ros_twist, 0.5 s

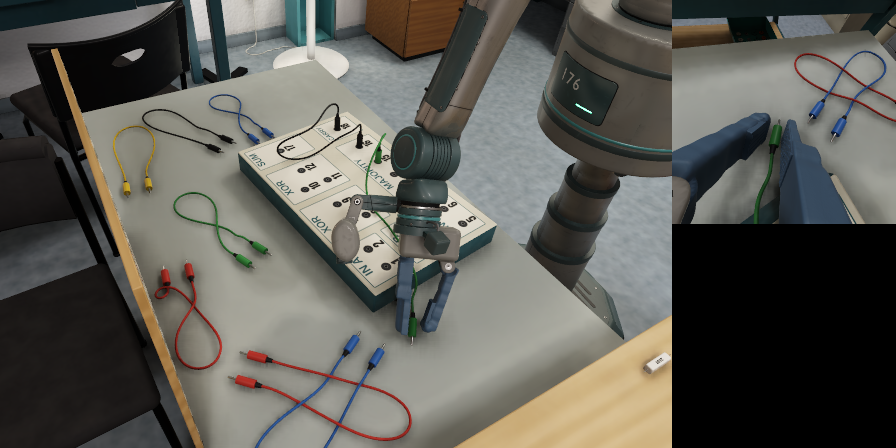R 668 287 780, 30 57 -77, 88 -47 0, 19. Base. Camera 941 641 1402, -28 -66 -70, -93 37 3

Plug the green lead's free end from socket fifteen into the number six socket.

twist: {linear: {x: -0.001, y: -0.001, z: 0.000}, angular: {x: 0.00, y: 0.00, z: 0.00}}
gripper: {position: 0.000}
cmd_vel: {linear: {x: 0.000, y: 0.000}, angular: {z: 0.000}}
